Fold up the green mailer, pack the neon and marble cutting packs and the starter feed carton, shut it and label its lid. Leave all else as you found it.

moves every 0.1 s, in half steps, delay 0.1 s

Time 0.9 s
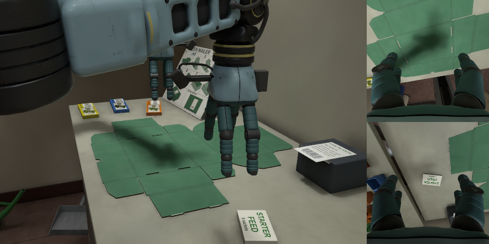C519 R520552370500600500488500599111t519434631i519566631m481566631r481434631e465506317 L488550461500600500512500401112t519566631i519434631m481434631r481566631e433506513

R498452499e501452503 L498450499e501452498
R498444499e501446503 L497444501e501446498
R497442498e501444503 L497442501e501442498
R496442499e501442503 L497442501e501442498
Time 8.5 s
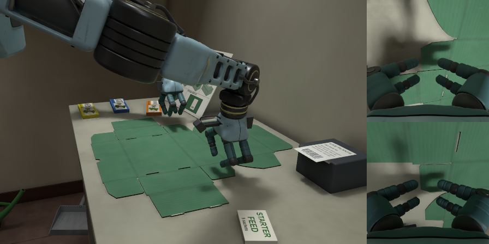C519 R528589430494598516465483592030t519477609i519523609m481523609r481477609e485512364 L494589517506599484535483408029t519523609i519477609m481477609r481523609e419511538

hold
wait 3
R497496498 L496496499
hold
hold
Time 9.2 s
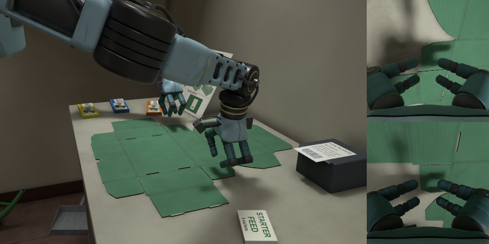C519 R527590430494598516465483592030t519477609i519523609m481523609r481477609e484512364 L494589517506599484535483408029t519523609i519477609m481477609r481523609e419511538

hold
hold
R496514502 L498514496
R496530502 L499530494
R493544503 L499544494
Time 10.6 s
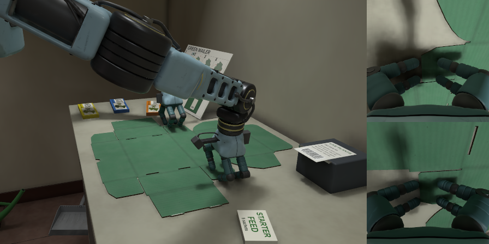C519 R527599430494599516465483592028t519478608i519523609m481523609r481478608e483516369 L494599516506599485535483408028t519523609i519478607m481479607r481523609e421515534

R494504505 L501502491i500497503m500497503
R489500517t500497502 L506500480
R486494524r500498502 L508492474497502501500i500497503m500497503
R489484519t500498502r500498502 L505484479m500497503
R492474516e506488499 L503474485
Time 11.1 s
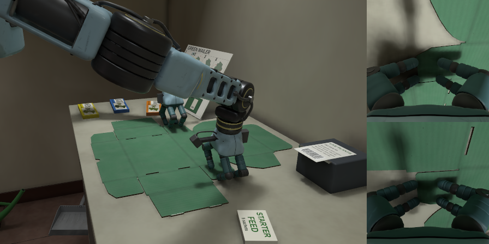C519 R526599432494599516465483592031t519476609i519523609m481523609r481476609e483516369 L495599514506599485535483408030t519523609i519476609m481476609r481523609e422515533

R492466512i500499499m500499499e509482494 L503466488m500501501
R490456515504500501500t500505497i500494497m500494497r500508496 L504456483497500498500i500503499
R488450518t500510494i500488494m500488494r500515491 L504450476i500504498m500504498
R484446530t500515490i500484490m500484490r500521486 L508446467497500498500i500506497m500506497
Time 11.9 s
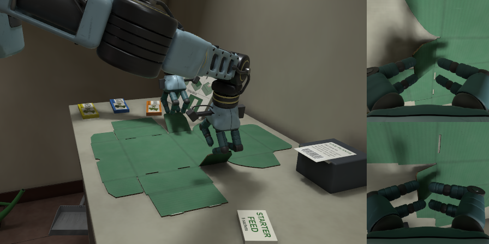C519 R523584439494598517465481592012t519480607i519508601m481508601r481490602e486511368 L497584508507598483535482408032t519523609i519475610m481474610r481523609e422510536

R476492561t500496503 L522490435494500498500i500504499
R477502555504500501500t500497503 L515498452i500501501
R478510553504500501500 L509500472i500498503m500499503
R476522556506500502500i500501500m500501500r500497502 Li500497504m500497504
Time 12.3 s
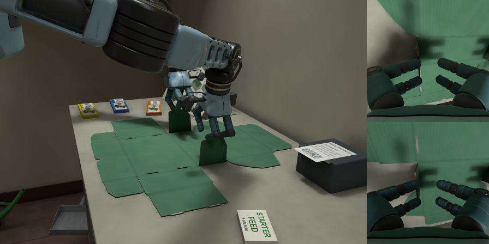C519 R520580449493598519465479591028t519478607i519522609m481522609r481479608e486510374 L501581497507598480534479408025t519523609i519482605m481482605r481523609e427510532

R473534564508502503500t500496504r500496502 Li500496504m500496504
R476554556512502503500t500495504r500496503 Li500495504m500495504
R482574536518502505500r500495503e480536530 Li500494504m500495504
R494580508520500506500t500493505r500494504e480538511 Li500493504m500494504
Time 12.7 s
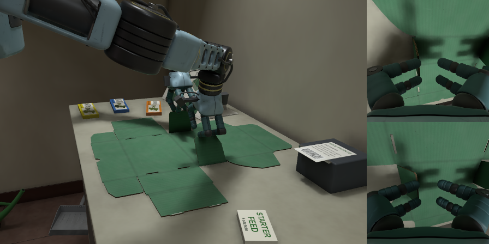C519 R516584460491597523466476591027t519480607i519523609m481523609r481480607e485513382 L502580496508598480534478409025t519523609i519481607m481481607r481523609e427510531

R500566493517500504500r500499501 Li500493504m500493504
R505546486511500502500t500498501r500501499 L501510488i500493504m500493504
R502526489t500499500 L507516471496500499500i500493504
Rt500499500 L513536456491500496500i500493504m500493504
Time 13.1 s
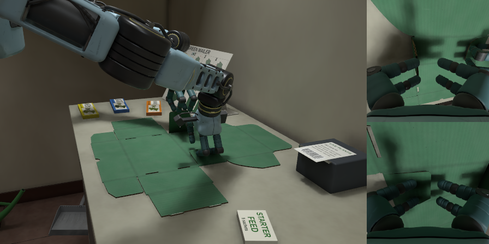C519 R515595460488594531467467588032t519475611i519523609m481523609r481476610e482518383 L502580495508598480535479409028t519523609i519479608m481479608r481523609e427510531

L517566451482500495500i500492504m500493505
L514586459478500493500i500491505
L506592477482500495500i500488507m500489507
L505564486487500494500i500498501
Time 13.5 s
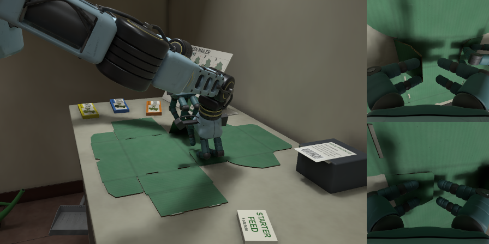C519 R515596459488594532467466588029t519478608i519523609m481523609r481478608e482519383 L505588488509596473534472410030t519523609i519476609m481477610r481523609e430514526

Li500503498m500498501
Rt500496503r500499502 Li500504498m500502499
Rt500496503 L499508497i500503498m500502499
Rr500499502 Li500502499m500502500
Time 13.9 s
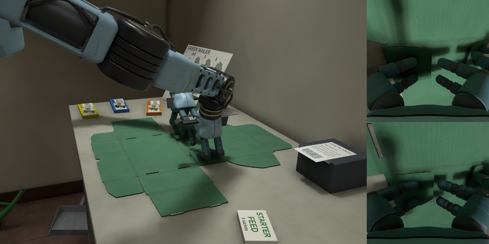C519 R515596460488594531467466588029t519478608i519523609m481523609r481477608e482519382 L505595486512594468533466412032t519523609i519475610m481474610r481523609e429518523

Rt500496503 Lm500502500
R498502499 L499500497
R498486499 L497484501
R499466494t500495503 L496462507
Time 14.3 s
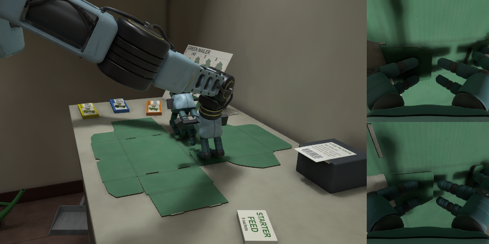C519 R515596460488594532467466588029t519477609i519523609m481523609r481477609e482519382 L506596486512594468533466412030t519523609i519477609m481477609r481523609e430518523

R505436482498500499500 L490436522504500501500
R508414464492500497500t500499501r500500499 L480418537509500504500
R501410445486500495500t500501500 L462414545514500505500
R487420431482500495500t500503498 L442424543517500507500
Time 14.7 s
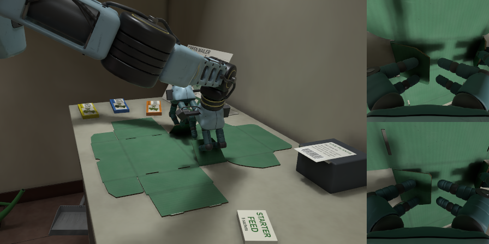C519 R517588457489595530467468589034t519473612i519523609m481523609r481476610e484515377 L505587489511595470533468411030t519523609i519477609m481477609r481523609e427514528

R456446419482500495500t500503498e507464422 L414448531517500507500e454460561
R428470414485500494500t500503498e497472411 L388472516516500508500
R406494410486500495500 L370494506513500506500
R399506407489500498500 L363506506508500506500
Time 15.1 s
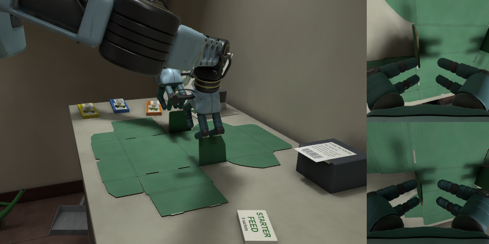C519 R512578445493597521466477591031t519476610i519523609m481523609r481477609e486509364 L492577495509597479534478409030t519523609i519477609m481477609r481523609e420508539

R399518403 L363518509507500504500
R402526402494498501500 L364526512
R405532402 L366532513
R407534403 L366536513
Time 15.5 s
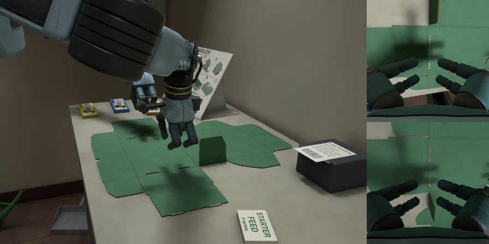C519 R496580429495598517466482592030t519477609i519523609m481523609r481477609e481508347 L470580497507598484535483408030t519523609i519477609m481477609r481523609e405506547

R406538410 L373540506
R409542424 L383544498
R423540446 L407540490
R442534465 L433534488
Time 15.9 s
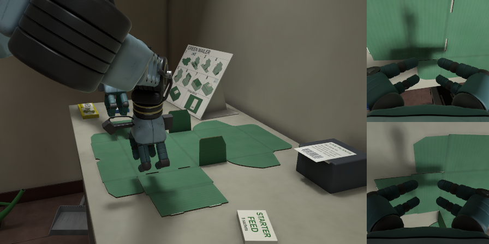C519 R480586414495599516465483592030t519477609i519523609m481523609r481477609e472507334 L449586498507599484535483408030t519523609i519477609m481477609r481523609e390505552

R465522481 L461522490
hold
hold
hold
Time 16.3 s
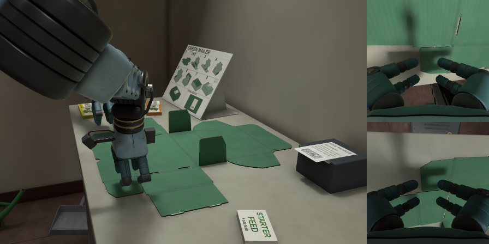C519 R473590410494599516465483592030t519477609i519523609m481523609r481477609e469508330 L441591496506599484535483408030t519523609i519477609m481477609r481523609e385505552

hold
R497512501 L497510501
R498524503 L497522501
R497536505 L498534499
R497540505e508514517 L498540499
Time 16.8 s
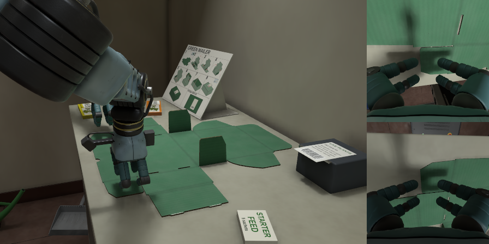C519 R473592410494599516465483592030t519477609i519523609m481523609r481477609e469509331 L440592496506599484535483408030t519523609i519477609m481477609r481523609e385506552

R497536505 L498536499
R497528505 L499528497
R494516513 L502516487
R491506520 L506506477
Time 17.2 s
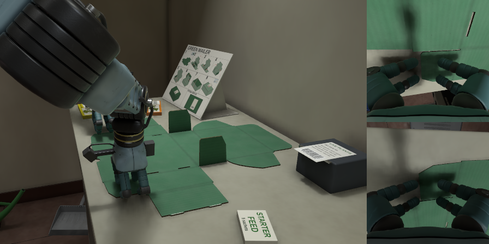C519 R473598411494599516465483592030t519477609i519523609m481523609r481477609e470511333 L440598496506599484535483408030t519523609i519477609m481477609r481523609e387508551

R491492520 L507492478
R493482514502500501500 L506480485498500499500
R494472513r500501500 L503472488
R494462513 L503462488m500504499
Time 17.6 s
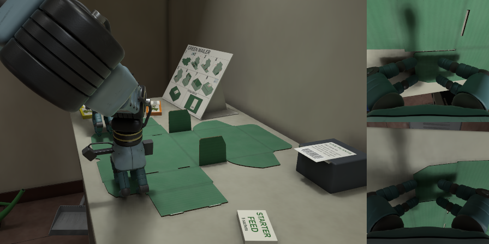C519 R472598413494599516465483592032t519475610i519523609m481523609r481475610e471512335 L441598494506599484535483408032t519523609i519474610m481474610r481523609e389510550

R490454518504500501500r500504499 L505454479497500498500i500504498m500505498
R488448525t500504498r500505498 L506450473i500505497m500506497
R482446536t500505498 L513446460496500499500i500506497m500507496e523490501
R479448549503500502500t500506497r500506497 L518448449494500498500i500507497
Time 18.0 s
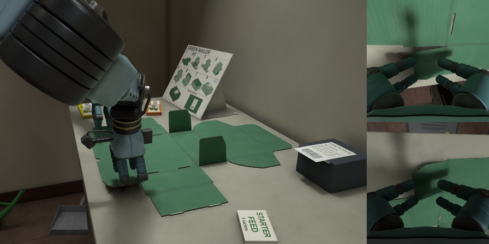C519 R471591415494598517466482592033t519474611i519523609m481523609r481474611e471510334 L442591492507598484535482408033t519523609i519473611m481473611r481523609e388507551

R474456562505500503500r500506497 L522456435i500507497m500508496
R473470569508500503500t500506498r500506498 L526470430i500506498m500507497
R473484564 L524484432494500498500
R475496558506500502500 L521494444i500501502
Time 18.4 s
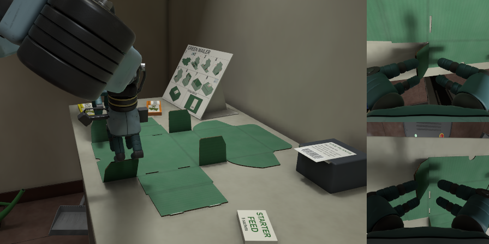C519 R468582423493598518466481592029t519478607i519523609m481523609r481478607e475511339 L445582484507598482535481408027t519523609i519480606m481479606r481523609e394507550

R476506554t500500501r500501501 L512498465i500498503m500500503
R476514554506500502500t500498502r500499502e513522545 Li500496504m500498504
R474526560506500502500t500496502r500497503 Li500495505m500496504
R473540561511500502500t500495503r500496503 L499502497i500494505m500495504
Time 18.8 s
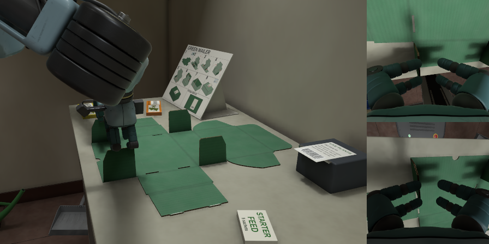C519 R464581433492598520466479591024t519482607i519523609m481523609r481482607e478514347 L448581477507598480535479409024t519523609i519483606m481482606r481523609e400510548

R480560547515500506500t500494503r500495504 Li500493505m500494504
R489576524520500506500t500493503r500494504 Li500492505m500494504
R496570502520500506500r500495503 L499504497i500491505m500493505
R501556488t500499500r500496502 L501506496498500499500i500491505m500493505
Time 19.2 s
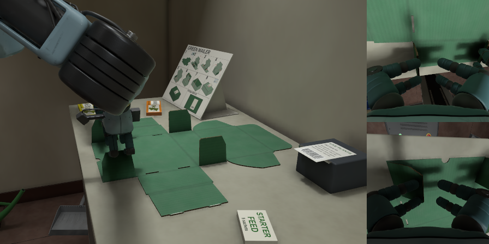C519 R461589441490596526466472590030t519477610i519523609m481523609r481479609e477520353 L448580476507598480535479409026t519523609i519481607m481481607r481523609e400510548

R503534488t500501499 L506512480497500498500i500491505m500493505
R503518492r500497500 L513524463492500497500i500491505m500493504
L515552452486500495500i500491505m500493505
R499506497502500501500 L517578454480500494500i500490505m500492505
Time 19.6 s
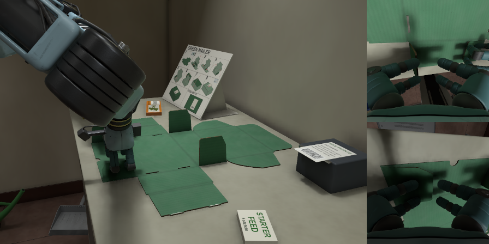C519 R461596440488594531466466588029t519478608i519523609m481523609r481478609e475522350 L449581473508597479534477409027t519523609i519479608m481479607r481523609e402511546

L511590469480500494500i500488507m500489507
Rt500498502r500494503 L505580482483500493500i500492504
Rt500497502 L500548490i500502499m500497502
Rr500494504 Li500504497m500503498
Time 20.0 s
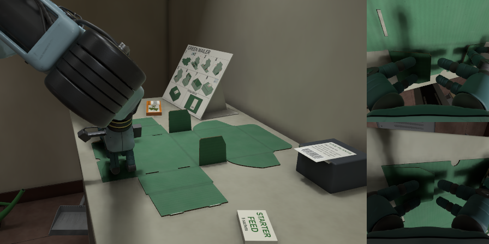C519 R462596440488594532467466588028t519478608i519523609m481523609r481478608e475522350 L452593467511595470534468411034t519523609i519472612m481472612r481523609e403518543

Rt500498503 Li500504498m500503498
Li500503498m500503499
Rt500498503 Li500502499m500502500
hold
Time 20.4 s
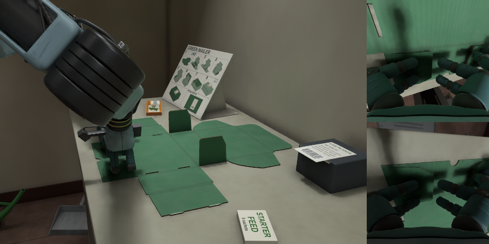C519 R461596440488594532466466588029t519478609i519523609m481523609r481477608e475521350 L451596467512594469533467412030t519523609i519476609m481476609r481523609e403519542

R500498500t500497502r500495504 L499490502i500501500m500501501
R499480497 L497470505
R503454488498502499500 L493442517503500499500i500500501
R508426474494500498500t500499500 L485418536508500503500
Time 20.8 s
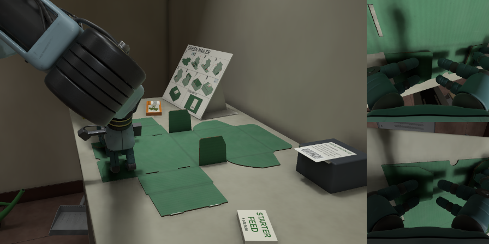C519 R462595440488594532466466588031t519476610i519523609m481523609r481475611e475521350 L451594467512594468533466412029t519523609i519478608m481477609r481523609e402519543

R518412459491500496500t500501499r500499500 L494410542517500507500
R528414444486500495500r500501499 L514416536527500511500e538458504
R551432433483500493500t500502499r500503498 L552436516537500513500
R578456427483500493500t500501499r500504497 L593462495544500518500
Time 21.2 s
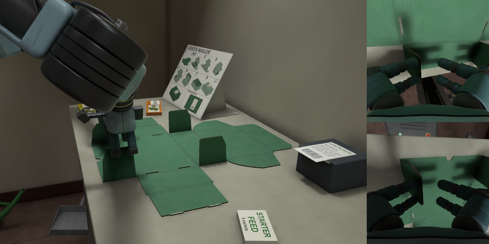C519 R464582434490596528466471589031t519476610i519523609m481523609r481473612e476514344 L451581473509597476534474410029t519523609i519477609m481477610r481523609e402512546

R598478424486500495500 L618492479540500515500
R606490422488500497500 L628520471529500510500
R606500419489500498500 L624544471
R601508419 L617558473
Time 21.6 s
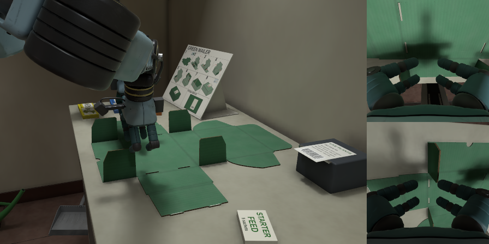C519 R479577422493598520465479592030t519477609i519523609m481523609r481476609e475507337 L468578472500600497536497407029t519523609i519477609m481477610r481523609e423512534

R598516417e484474470 L601558479
R597520414 L582548483
R592530418 L556532489
R579546426 L529518496
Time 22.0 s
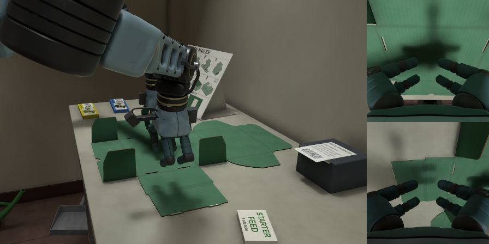C519 R496579408493598517465482592030t519477609i519523609m481523609r481476609e472502331 L486587468499600500536500407029t519523609i519477609m481477610r481523609e433515520

R557556444
R534556465
R514546483 L499500502
hold
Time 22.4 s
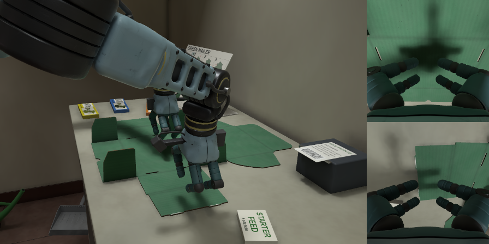C519 R508588397493598517465482592030t519477609i519523609m481523609r481476609e471503330 L490589467500600500535500407029t519523609i519477609m481477610r481523609e435515517

hold
hold
R497500501498500499500
hold
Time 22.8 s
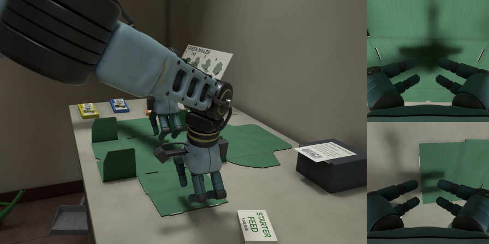C519 R509591396493598517465482592030t519477609i519523609m481523609r481476609e471504331 L490589467500600500536500407029t519523609i519477609m481477610r481523609e435515517

hold
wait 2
R498498503
L498500503
R498498503
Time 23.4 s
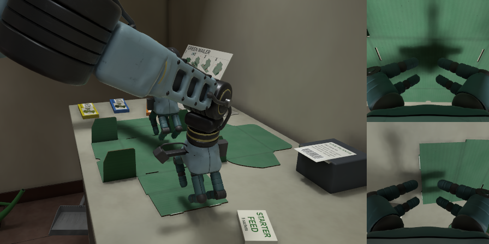C519 R509591396494598516465483592030t519477609i519523609m481523609r481476609e471505331 L490589467500600500535500407029t519523609i519477609m481477610r481523609e435515517

hold
L497500501
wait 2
Lt500502502i500498502m500498502r500502502
Lt500511512i500489512m500489512r500511512
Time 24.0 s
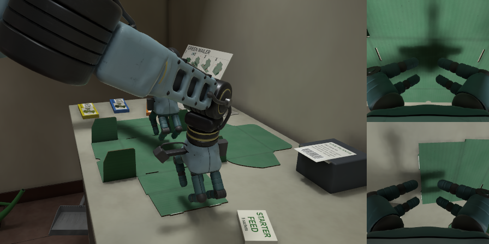C519 R509591397494598516465483592030t519477609i519523609m481523609r481476609e471505331 L490590467500600500536500407029t519523609i519477609m481477610r481523609e435515517

Lt500525520i500473520m500473520r500527520
Lt500536518i500465519m500465519r500535519
Lt500530510i500469511m500469511r500531511
Lt500517502i500483503m500483503r500517503
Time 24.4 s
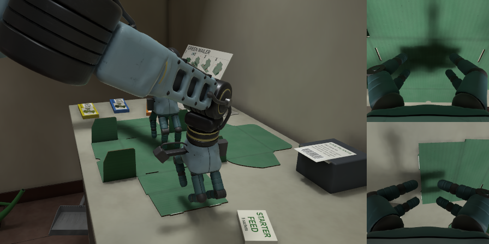C519 R509591397494598516465483592030t519477609i519523609m481523609r481476609e471505331 L490590467500600500535500407090t519555631i519448630m481448631r481552630e435515517

Lt500506500i500490500m500490500r500510500
hold
Lt500501500
R498504503 L497506501
R498514503 L499522502
